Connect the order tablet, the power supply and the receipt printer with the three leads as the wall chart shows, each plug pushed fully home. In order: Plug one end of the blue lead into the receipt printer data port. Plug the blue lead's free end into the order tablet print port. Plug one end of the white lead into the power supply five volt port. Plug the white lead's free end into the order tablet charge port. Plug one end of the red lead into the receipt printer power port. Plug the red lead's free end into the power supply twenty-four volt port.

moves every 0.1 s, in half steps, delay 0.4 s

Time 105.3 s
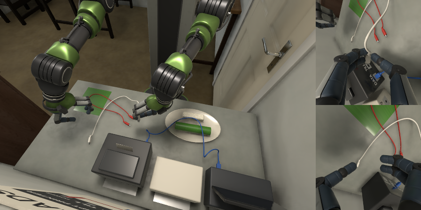C557 R422633326516598509582482554046t500468630i512531631m488531631e445558414 L485626324435576498573563525007t500514645i512492647m488487647e550562395

L625516418482526450500
L613526409483526453500
L603540407484524454500
L576554419487520461500
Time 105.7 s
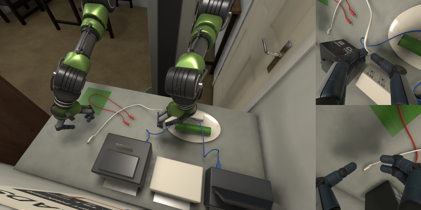C557 R419641323501600501579499561046t500468630i512531631m488531631e446558414 L509627314458591498591542506007t500514645i512492647m488487647e550562393

L542566442488516469500
L515568466491512479500
L501558481495508486500
L497540490
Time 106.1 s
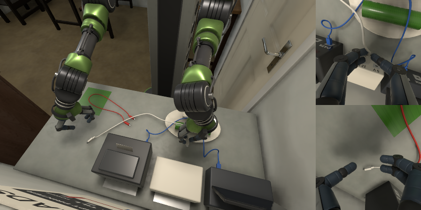C557 R419642322500600500579500561046t500468630i512531631m488531631e446558414 L530632299483598493598516489007t500514645i512492647m488487647e548562386

L498520496497502498500
R500498503
hold
hold
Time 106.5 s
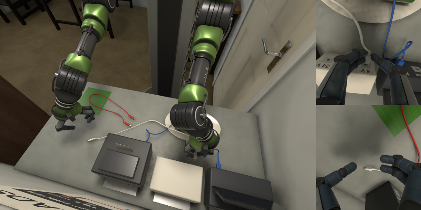C557 R419642322500600500579500561046t500468630i512531631m488531631e446558414 L535643291497599490598501482007t500514645i512492647m488487647e545560378

hold
L498496496499500502500t500490496i500509496m500507497
L496492492498500503500t500489496m500508497
L495492489499500504500i500510496
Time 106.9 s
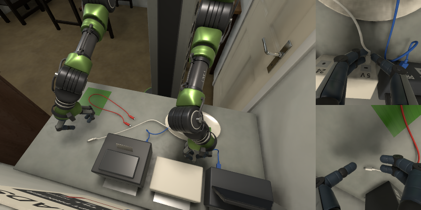C557 R419642322500600500579500561046t500468630i512531631m488531631e446558414 L535645290498599489598500481007t500514645i512492647m488487647e545560377

L497494490499500504500
L499498492
L499502494499500502500
L499504494
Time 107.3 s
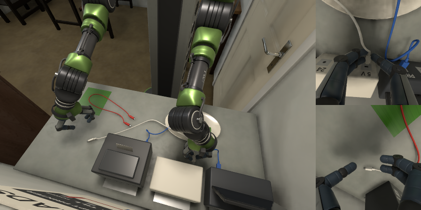C557 R419642322500600500579500561046t500468630i512531631m488531631e446558414 L534645289497599488598501481006t500513645i512492647m488487646e545560376

L499504494
L499502494
L499500494
L498498496
